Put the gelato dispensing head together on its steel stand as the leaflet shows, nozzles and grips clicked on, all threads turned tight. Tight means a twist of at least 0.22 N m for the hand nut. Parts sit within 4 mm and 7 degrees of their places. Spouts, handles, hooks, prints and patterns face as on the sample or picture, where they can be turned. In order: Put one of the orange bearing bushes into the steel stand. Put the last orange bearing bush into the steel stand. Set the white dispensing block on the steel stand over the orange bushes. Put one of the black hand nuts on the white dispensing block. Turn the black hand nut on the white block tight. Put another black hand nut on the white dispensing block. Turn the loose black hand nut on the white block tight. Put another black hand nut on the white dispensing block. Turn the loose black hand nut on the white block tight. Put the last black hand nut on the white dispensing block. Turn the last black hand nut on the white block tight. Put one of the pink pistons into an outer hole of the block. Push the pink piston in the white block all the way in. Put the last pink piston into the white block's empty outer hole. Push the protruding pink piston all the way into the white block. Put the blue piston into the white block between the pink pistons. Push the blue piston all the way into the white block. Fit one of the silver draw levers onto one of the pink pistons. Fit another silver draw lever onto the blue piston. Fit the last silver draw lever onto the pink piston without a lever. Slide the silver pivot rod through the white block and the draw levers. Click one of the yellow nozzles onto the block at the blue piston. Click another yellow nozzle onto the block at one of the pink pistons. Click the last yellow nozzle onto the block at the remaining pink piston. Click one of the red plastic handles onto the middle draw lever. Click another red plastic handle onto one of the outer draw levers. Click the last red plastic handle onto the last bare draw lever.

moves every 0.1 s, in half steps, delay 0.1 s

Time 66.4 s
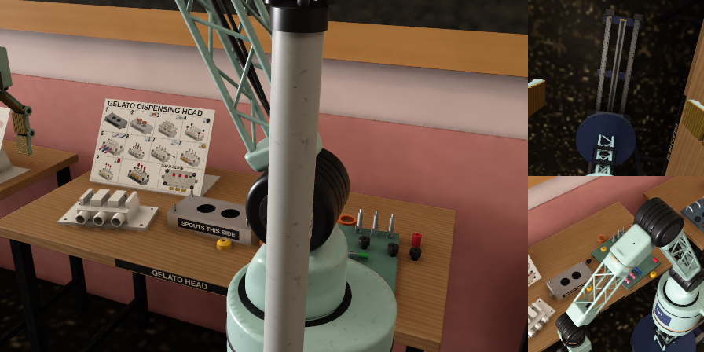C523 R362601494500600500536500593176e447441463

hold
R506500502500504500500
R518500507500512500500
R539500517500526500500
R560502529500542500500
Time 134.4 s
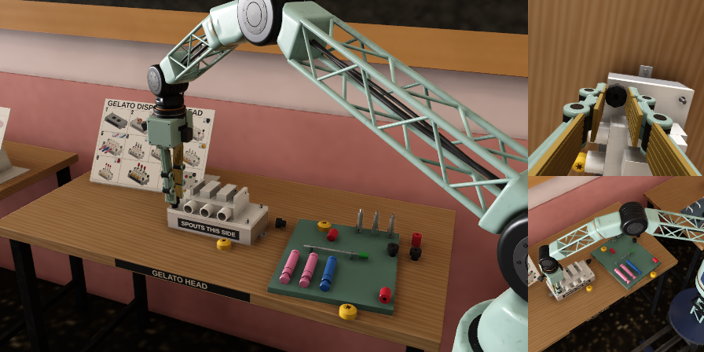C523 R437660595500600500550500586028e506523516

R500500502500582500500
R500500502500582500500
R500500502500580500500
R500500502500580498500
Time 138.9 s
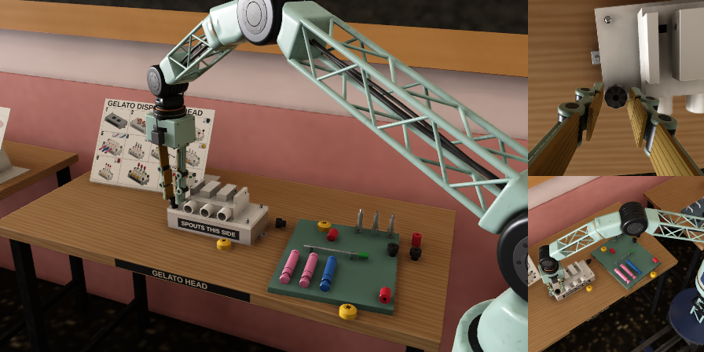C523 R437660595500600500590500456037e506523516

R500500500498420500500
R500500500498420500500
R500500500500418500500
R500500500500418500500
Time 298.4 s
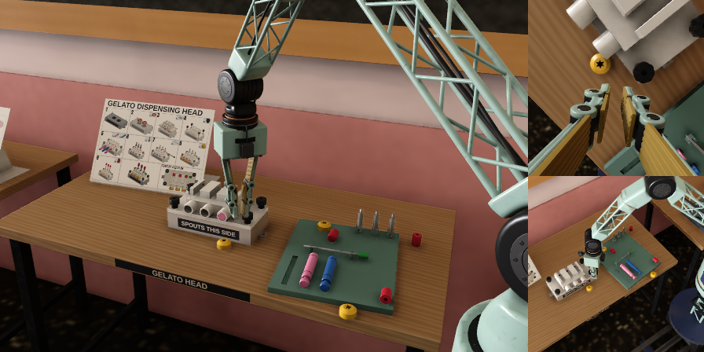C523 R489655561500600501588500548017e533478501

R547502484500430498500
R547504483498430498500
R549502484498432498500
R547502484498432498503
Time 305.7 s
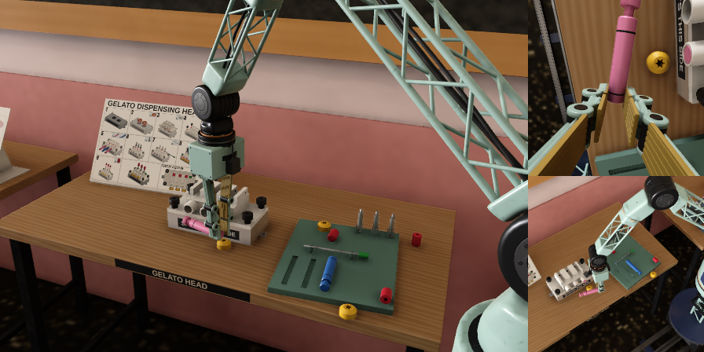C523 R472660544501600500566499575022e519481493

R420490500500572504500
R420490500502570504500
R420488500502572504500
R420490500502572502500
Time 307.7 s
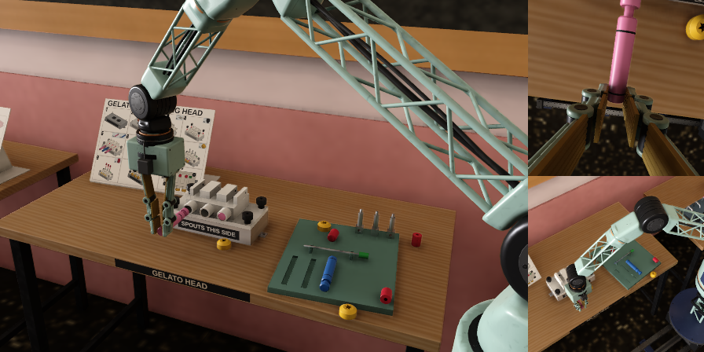C523 R435663551500600500593500463022e501499493

R505498510
R505498510502500500500
R503500510
R503500508
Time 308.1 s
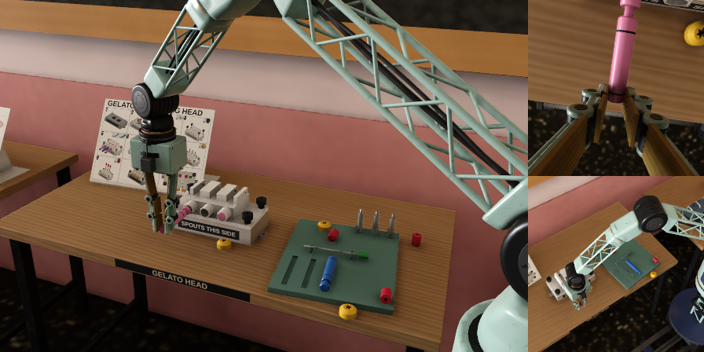C523 R436662553500600500593500463022e502499494

R503500508
R503500508
R500500500
hold
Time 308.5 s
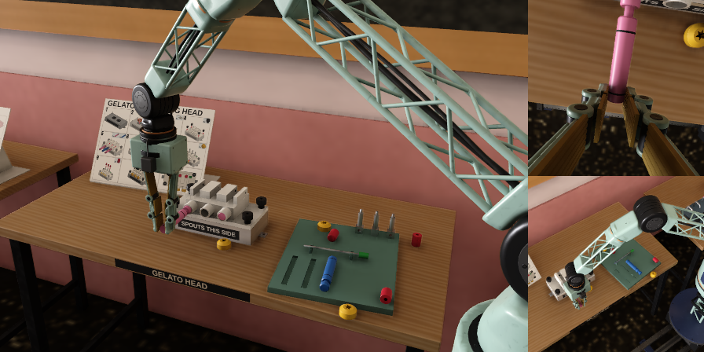C523 R437662554500600500593500463022e502499494

hold
hold
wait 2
R500498502
R503498508
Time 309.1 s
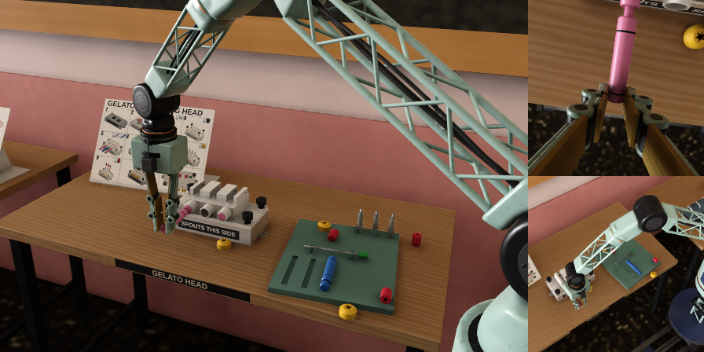C523 R437662554500600500593500463022e502499494

R509498519
R515500535
R518500548
R522500556
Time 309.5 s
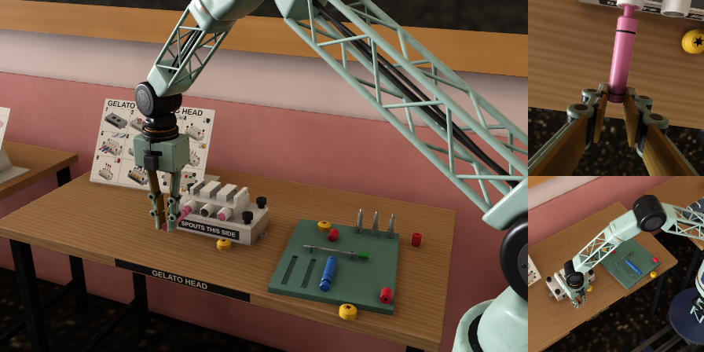C523 R438662558500600500593500463022e503501497

R522500556
R522502556
R522502556
R522502556
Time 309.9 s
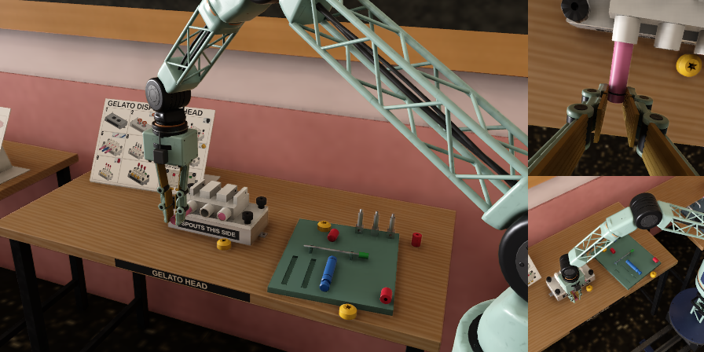C523 R442662568500600499593500463022e506503503

R522502556
R520500548
R515502537
R510502525
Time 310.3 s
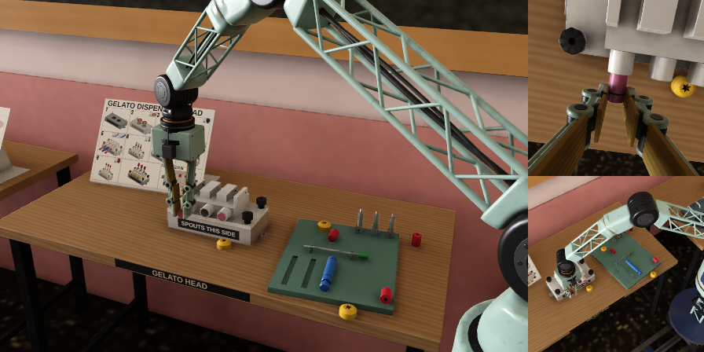C523 R446662575500600499593500463022e509506507

R507502519502500498510
R505502512502500500509
R505502512
hold
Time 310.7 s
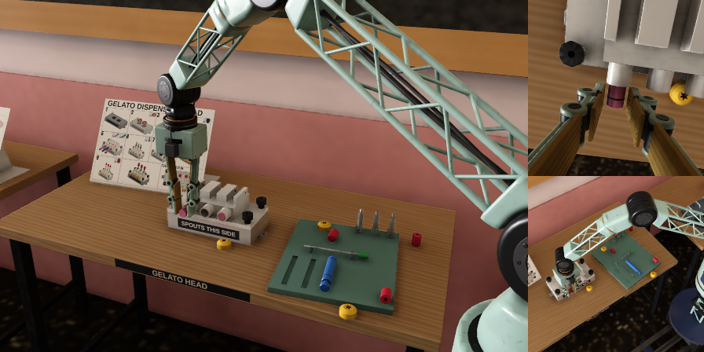C523 R447662578500600500593500463031e510506508

R498500498
R497500492
R495500486
R492500477
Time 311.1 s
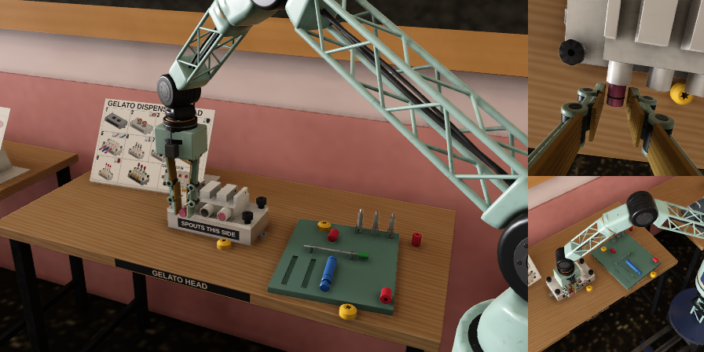C523 R446662576500600500593500463031e509506507

R488500473
R490498475
R493500481
R495500490
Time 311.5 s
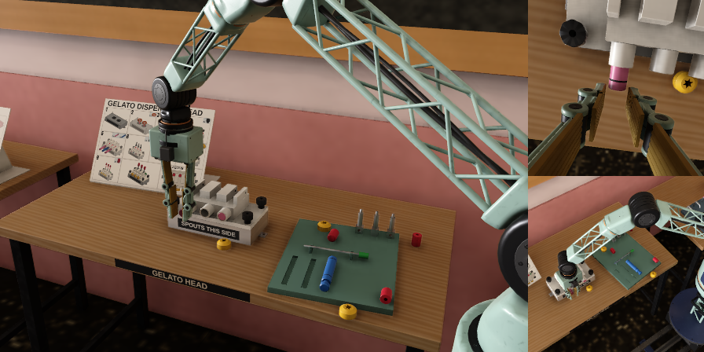C523 R444662571500600501593500463031e508504504

R496500494
hold
R500500500500500500481
hold
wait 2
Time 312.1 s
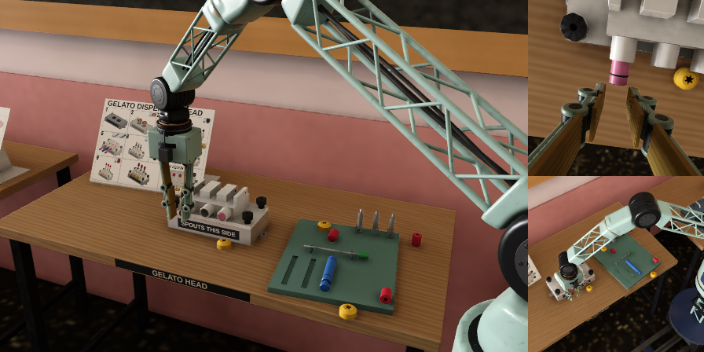C523 R444662570500600501593500463031e507504504

hold
hold
hold
hold
hold
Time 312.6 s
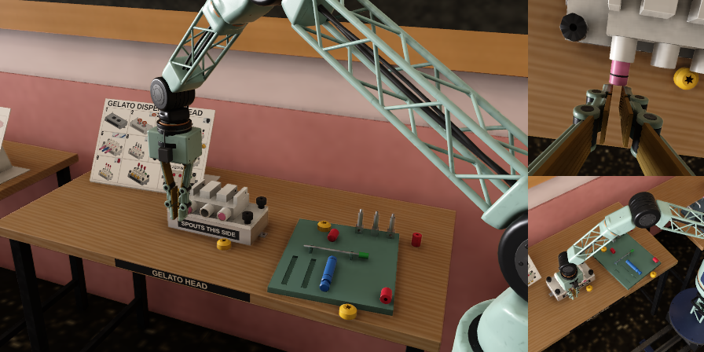C523 R444662570500600501593500463012e507504504

R504500506
R507500515
R508500521
R508498527
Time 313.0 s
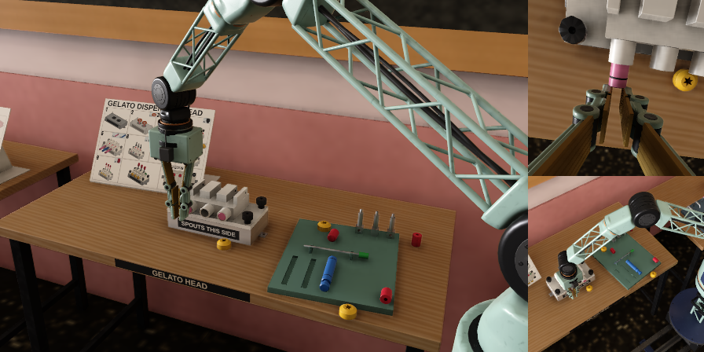C523 R444663572500600500593500463012e508505505

R512498533
R513498533
R512500533
R510500529
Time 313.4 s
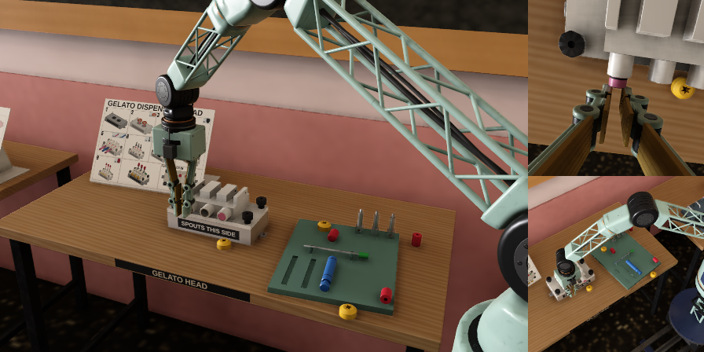C523 R446662576500600499593500463013e509506508

R508500523
hold
hold
hold
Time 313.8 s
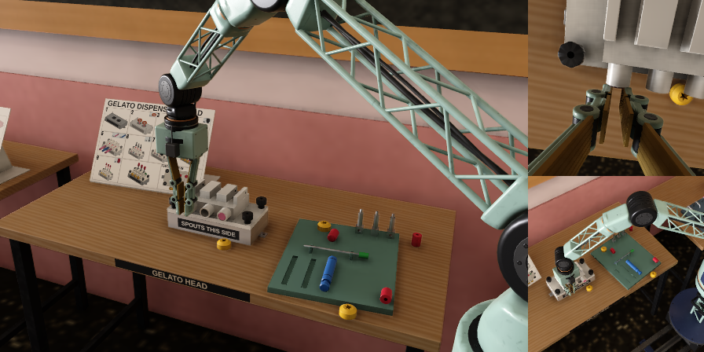C523 R447662578500600499593500463013e510507508

R505500512
R505500514
hold
hold
R503488508
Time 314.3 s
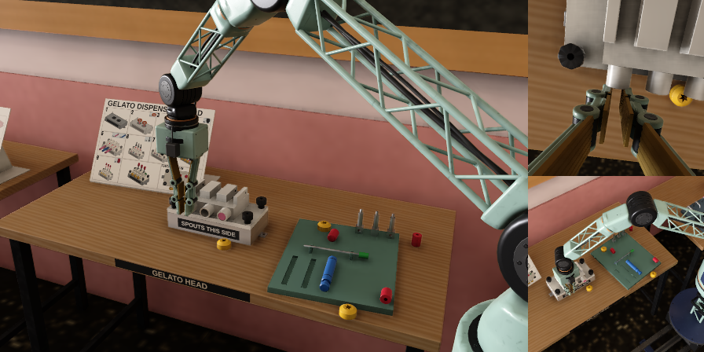C523 R447662578500600499593500463013e510507509

R502474504
R504456496502494498500
R513446487502486498500
R534456478502468498500
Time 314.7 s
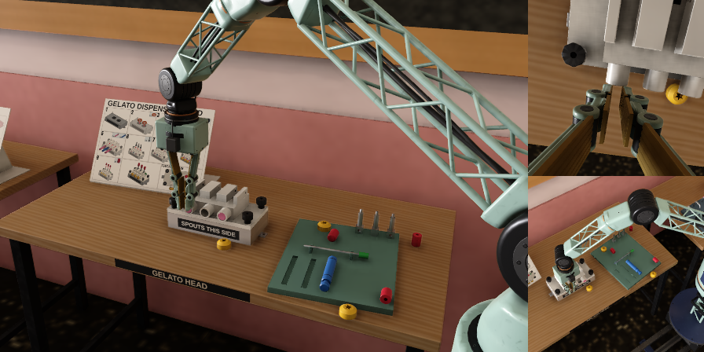C523 R448655578500600500594500467012e512501506

R552478474500450500503
R566488475498438500500
R574488473498432498505
R576490472498430498500
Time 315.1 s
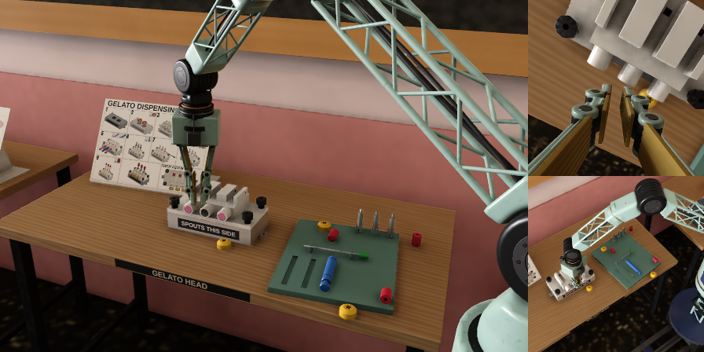C523 R461651572499600501599501510018e520490502

R576492472498430498500
R576492474498432496500
R576494472498432496500
R576496474498430496503
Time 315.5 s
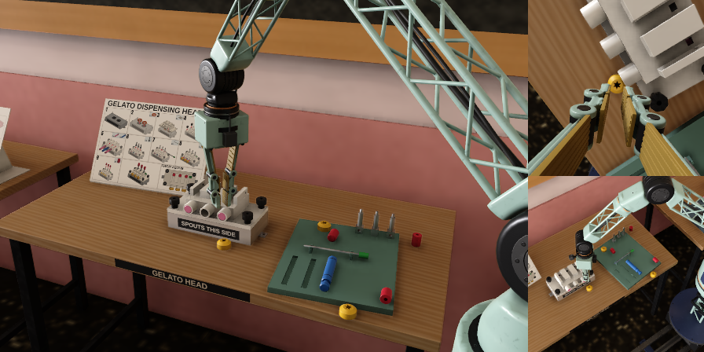C523 R478650566499600501581500559017e529480500

R576498472498430496504
R576500474498432496500
R576502474498432498500
R576502474498430498500
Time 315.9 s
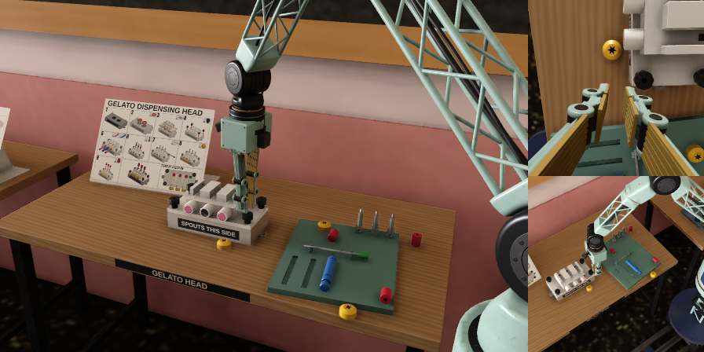C523 R494650560499600501540499592021e538473498

R576502472498430496503
R574506471498430496500
R576508472498432496500
R576508472498432496500
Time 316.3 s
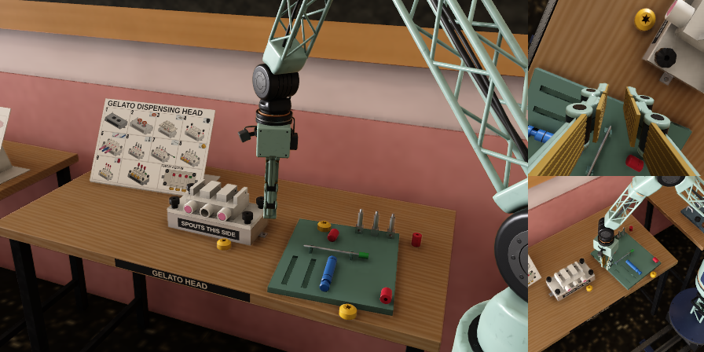C523 R511651554499600501488499599024e546468497

R576508474498430498503
R574512473498430498500
R576514474498430496500
R574514471500432496500
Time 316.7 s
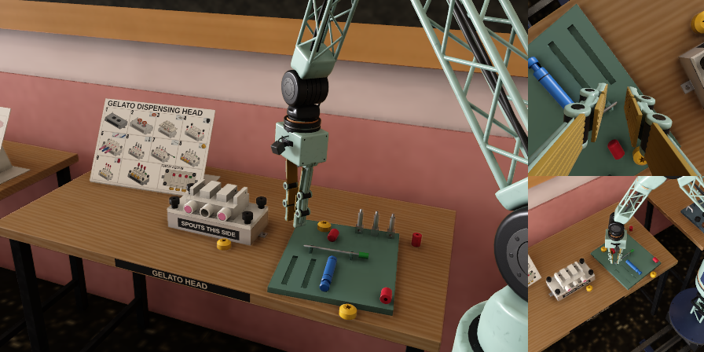C523 R527653548499600501440499580027e554464498

R576516472500432498503
R574518473498432498500
R570520475498436496500
R552530480498452496500
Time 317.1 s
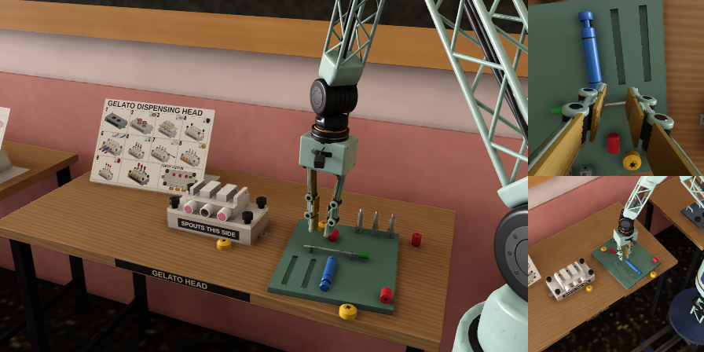C523 R544657542499600501409499541030e562463500

R533540486498470498500
R514542495500486498500
R504532498500496498500
hold
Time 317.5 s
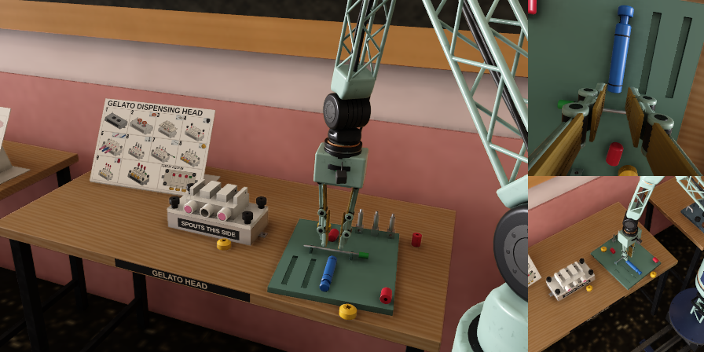C523 R548664540499600500404499527030e563467505

R500504502
hold
R500500500
R500502500
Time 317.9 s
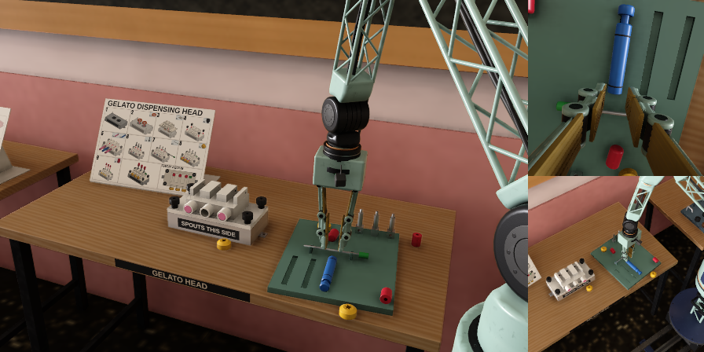C523 R548666540500600500404500527030e562469506

R502512500
R502524502
R502540502
R502548500
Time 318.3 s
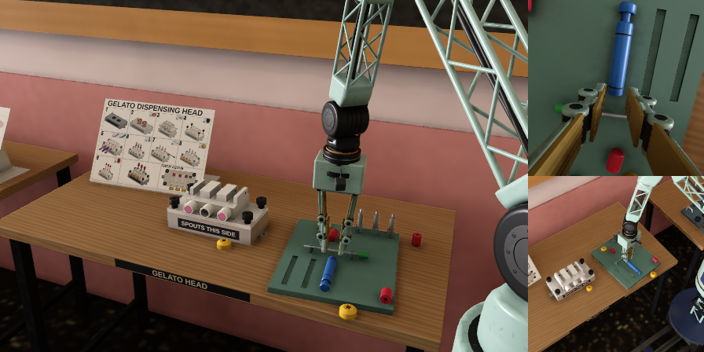C523 R548670540500600500404500527030e561473510

R500540500
R500524500
R500510500
hold
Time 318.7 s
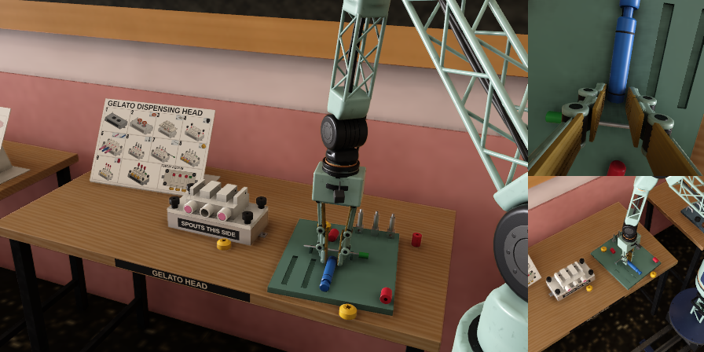C523 R548677541500600500404500527030e559477515

hold
R500498500500500500486
R500500500
hold
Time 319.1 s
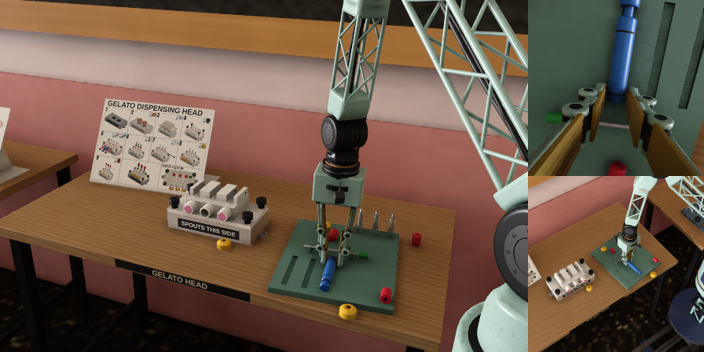C523 R548677541500600500404500527023e559477515

hold
hold
hold
R500500500500500500490
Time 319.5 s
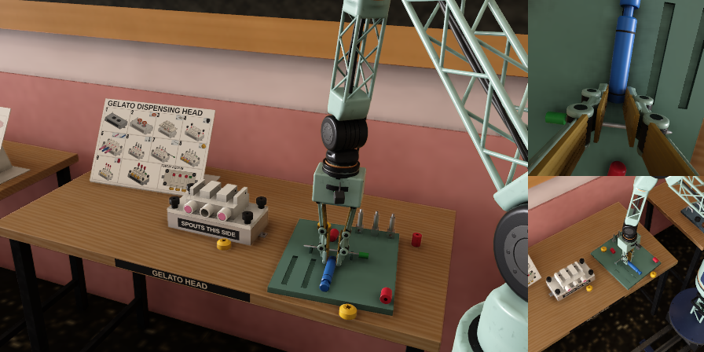C523 R548677541500600500404500528022e559477515

hold
hold
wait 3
R498498500
hold
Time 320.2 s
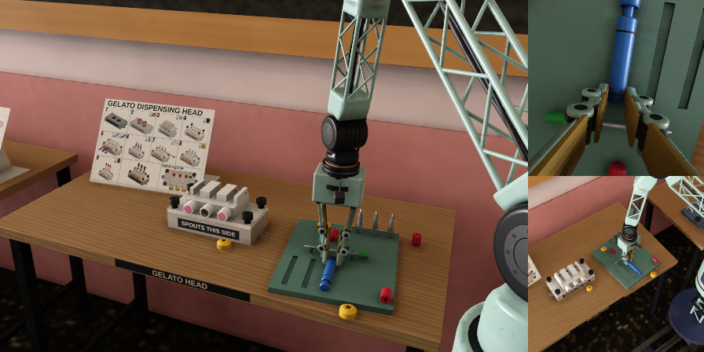C523 R548677541500600500404500528022e559477514

R500500500
hold
R500498500
R500486500
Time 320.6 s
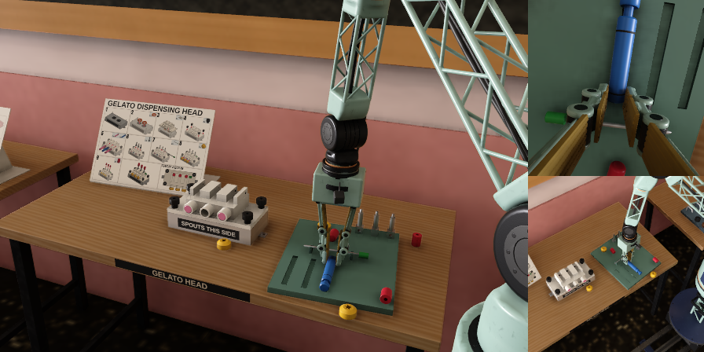C523 R548677541500600500404500527022e559477514

R498474500
R490464499500508500500
R478460500500520500500
R456470499498540498500
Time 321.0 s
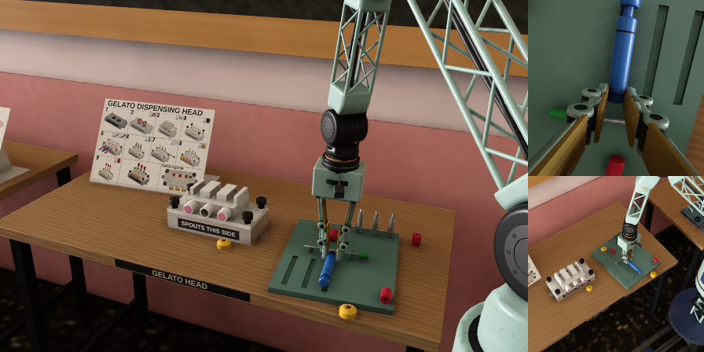C523 R547671541500600501405499532022e559472509

R436484499498558500500
R424492500500564500500
R426490498500566500500
R426488498500568502500
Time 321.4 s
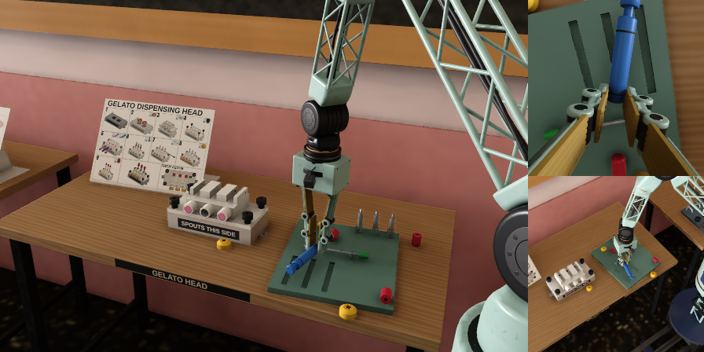C523 R533667540501600500427501568022e549471504

R424490500500568504500
R424490498500568504500
R424488498500568504500
R426488498500568502500
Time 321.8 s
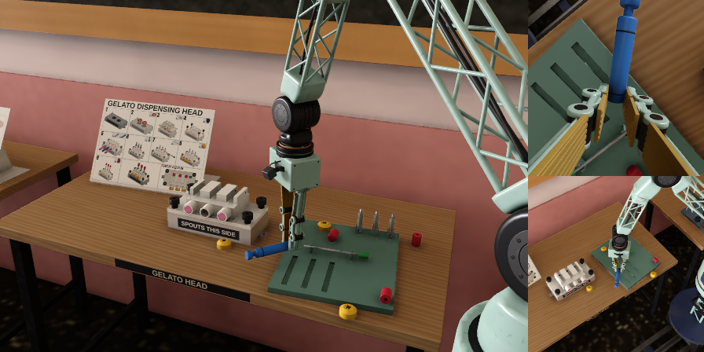C523 R517665540501600500470500595022e540472499

R424490500500568502500
R422490500500570502500
R422490498500572504500
R420488498502572504500
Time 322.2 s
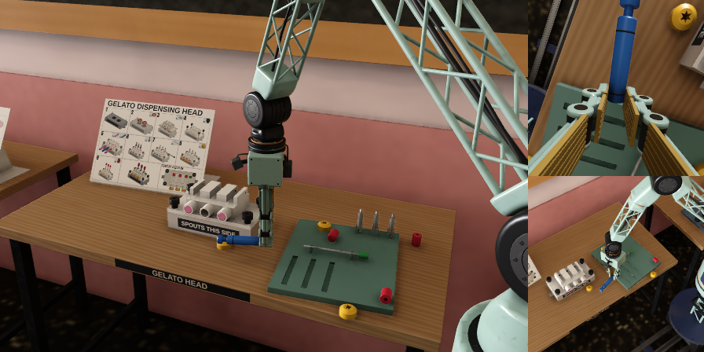C523 R500662540502600500523500597022e532474495

R418490500502572504500
R420488498500572502500
R420488500500572502500
R420488500500572504500
